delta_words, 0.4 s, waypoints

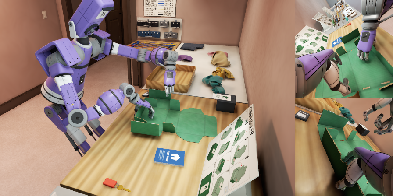R -29 682 1072, -4 100 -2, 94 5 34, 68, tips 14 5 125, 21 89 125, 4 89 125, -13 90 122. L 116 557 1129, 1 99 13, 6 -13 99, 31, tips 16 -15 107, 16 -79 107, 7 -44 74, -10 -40 66. Base. Camera 701, 0 46 89, 100 1 0

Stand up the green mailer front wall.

R left 1 down 11 near 2 tipleft 2 open 2t501501500i500501500m500503501r500500500 L right 12 up 14 away 17 tipaway 2 cw 1 open 1t500500500i500500500m500500500r500500500 B500500500
